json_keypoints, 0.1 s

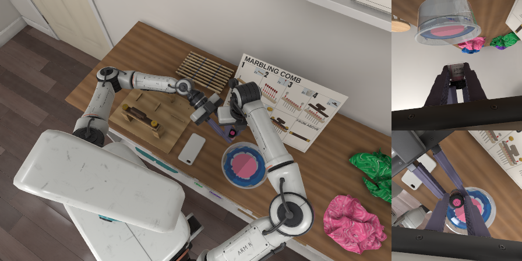R 461 4 212, 1 1 -100, 81 -59 0, 31. L 461 -2 177, 9 -94 -33, 100 10 0, 28. Base. Camera 145 -154 993, 26 29 -92, 75 -66 0
{"right": {"points": [459.7, 3.2, 331.8, 440.2, 19.1, 211.7, 481.7, -11.0, 211.9]}, "left": {"points": [450.1, 111.3, 215.9, 484.8, 0.7, 176.7, 437.0, -3.9, 176.7]}, "base": [0.0, 0.0, 0.000]}

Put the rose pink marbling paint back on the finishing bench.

{"right": {"points": [461.8, 1.3, 331.6, 444.2, 14.7, 211.5, 480.6, -12.3, 211.7]}, "left": {"points": [449.7, 113.3, 215.7, 469.9, 1.2, 176.6, 449.9, -0.6, 176.6]}}
